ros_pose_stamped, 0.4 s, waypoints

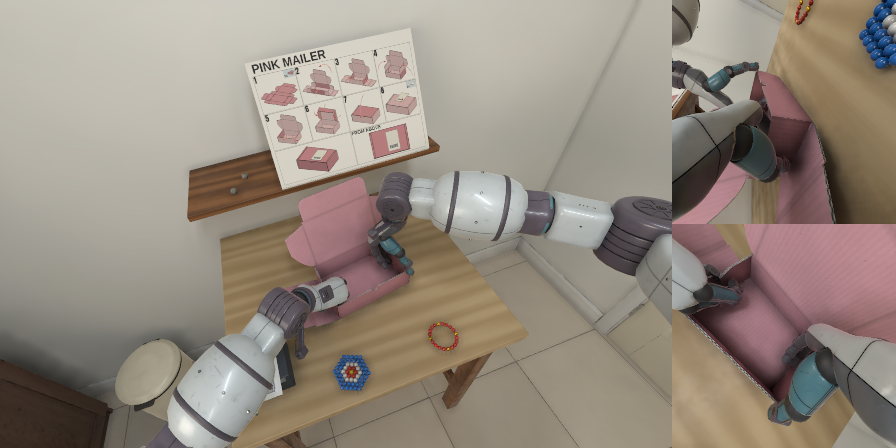R 747 -141 839, -46 -25 -85, 81 28 -52, 80, tips 21 10 154, 30 108 155, 7 113 155. L 764 71 803, 61 4 -79, -8 100 -2, 0, tips 17 -48 152, 25 -64 154, 6 -65 154. Base. Camera 293 122 1551, 68 -16 -71, -33 -94 -11
right_pose: {position: {x: 0.7470, y: -0.1411, z: 0.8394}, orientation: {x: -0.550, y: -0.790, z: 0.243, w: 0.122}}
right_gripper: {position: 0.0802}
right_thumb: {thumb_x: 0.0207, thumb_y: 0.0098, thumb_z: 0.1538}
right_index: {index_x: 0.0299, index_y: 0.1076, index_z: 0.1545}
right_middle: {middle_x: 0.0072, middle_y: 0.1132, middle_z: 0.1545}
left_pose: {position: {x: 0.7643, y: 0.0710, z: 0.8032}, orientation: {x: -0.041, y: 0.946, z: 0.006, w: 0.322}}
left_gripper: {position: 0.0000}
left_thumb: {thumb_x: 0.0167, thumb_y: -0.0476, thumb_z: 0.1520}
left_index: {index_x: 0.0251, index_y: -0.0644, index_z: 0.1542}
left_middle: {middle_x: 0.0065, middle_y: -0.0651, middle_z: 0.1539}
base: {forward: 0.0000, left: 0.0000, turn_left: 0.000}

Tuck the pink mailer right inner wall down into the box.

right_pose: {position: {x: 0.7609, y: -0.1438, z: 0.8434}, orientation: {x: -0.485, y: -0.792, z: 0.334, w: 0.159}}
right_gripper: {position: 0.0609}
right_thumb: {thumb_x: 0.0209, thumb_y: 0.0096, thumb_z: 0.1537}
right_index: {index_x: 0.0299, index_y: 0.1064, index_z: 0.1546}
right_middle: {middle_x: 0.0055, middle_y: 0.1054, middle_z: 0.1546}
left_pose: {position: {x: 0.7671, y: 0.0750, z: 0.7772}, orientation: {x: -0.039, y: 0.950, z: 0.015, w: 0.308}}
left_thumb: {thumb_x: 0.0249, thumb_y: -0.0731, thumb_z: 0.1423}
left_index: {index_x: 0.0283, index_y: -0.0459, index_z: 0.1463}
left_middle: {middle_x: 0.0063, middle_y: -0.0575, middle_z: 0.1498}
base: {forward: 0.0002, left: 0.0003, turn_left: 0.000}
